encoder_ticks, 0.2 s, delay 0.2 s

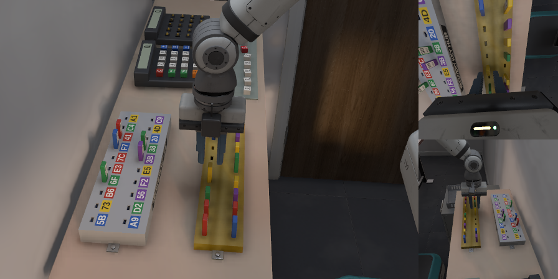R joints -8 29 108 0 43 -85, 562 70 47, 0 0 -100, -100 -5 0, 23. Torso joints 452. Camera 498 773 636, 8 -78 -62, -99 -12 3
1958,2378,3280,2048,2532,1082,23,452

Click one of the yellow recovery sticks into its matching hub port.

1958,2394,3283,2048,2513,1081,23,452
